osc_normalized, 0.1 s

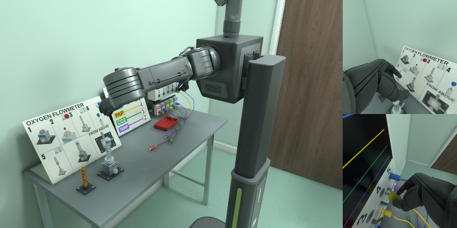R 617 -438 169, 51 37 -77, 3 -91 -42, 5, tips 13 27 105, 13 51 105, 5 37 54, -8 36 48, -18 35 44. L 435 330 311, 58 -27 -77, -42 -91 0, 21, tips 13 -16 104, 13 -63 106, 5 -36 62, -8 -34 55, -18 -33 50. Base. Camera -386 964 736, 55 -73 -40, -80 -61 1

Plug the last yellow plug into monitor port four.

[0.007, 0.007, 0.004, 0.000, 0.000, 0.000, 1.00, 0.000, 0.000, 0.000, 0.000, 0.000, 0.000, 0.000, 0.000, 0.000, 0.000, 0.000, 0.000, 0.000, 0.000, 0.000, 0.000, 0.000, 0.000, 0.000, 0.000, 0.000, 0.48, 0.000, 0.000, 0.000, 0.000, 0.000, 0.000, 0.000, 0.000, 0.000, 0.000, 0.000, 0.000, 0.000, 0.000, 0.000, 0.000, 0.000, 0.000]
